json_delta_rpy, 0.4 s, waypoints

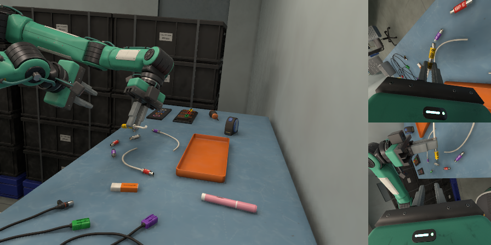R 612 -68 171, 23 85 -48, -13 -47 -87, 26. L 728 -37 105, -15 -56 -82, 61 59 -52, 11. Camera 995 -800 349, -15 95 -27, 98 18 8

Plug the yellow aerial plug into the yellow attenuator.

{"right": {"position": {"x": -0.7, "y": 0.0, "z": 0.2}, "rotation": {"roll": 0.1, "pitch": 0.1, "yaw": 0.3}}, "left": {"position": {"x": 10.2, "y": -13.8, "z": -6.0}, "rotation": {"roll": 16.5, "pitch": -9.9, "yaw": -17.7}, "grip": 0.00}}
